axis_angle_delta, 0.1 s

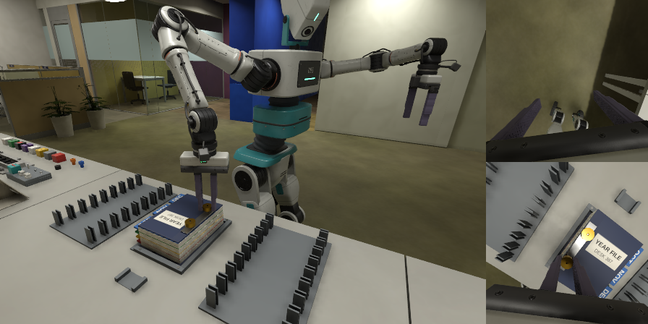R 105 -553 104, 0 0 -100, -81 -59 0, 27. L 520 201 302, 0 0 -100, 49 -87 0, 128. Base. Camera 582 -1011 512, -56 74 -38, 79 61 1

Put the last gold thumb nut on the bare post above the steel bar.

right position: -0.1 0.0 -0.4; rotation: 0.00 0.00 -1.00 2.0; gripper: 1.8
left position: 0.0 0.0 0.0
base: 0.0 0.0 0.0
